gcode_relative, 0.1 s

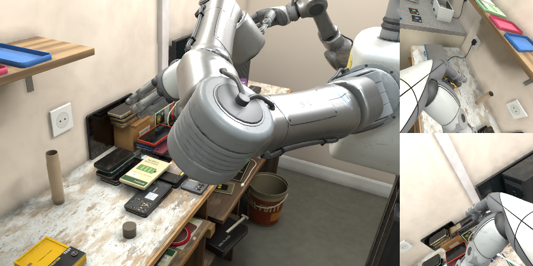R 488 -258 441, 44 73 -52, 82 -57 -12, 104, tips 9 -10 133, 25 112 135, 7 113 135, -11 113 131. L 508 301 406, 75 -37 -55, -22 -92 32, 104, tips 9 10 133, 25 -112 135, 7 -113 135, -11 -113 131. Camera 80 967 710, 37 -81 -46, -90 -44 5

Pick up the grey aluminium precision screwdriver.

T1 G91 G1 X0.3 Y0.0 Z0.1
T1 M100 (index) -1.0 0.0 0.0
T1 M100 (middle) 0.0 -2.0 0.0
T2 G91 G1 X0.2 Y0.2 Z0.2
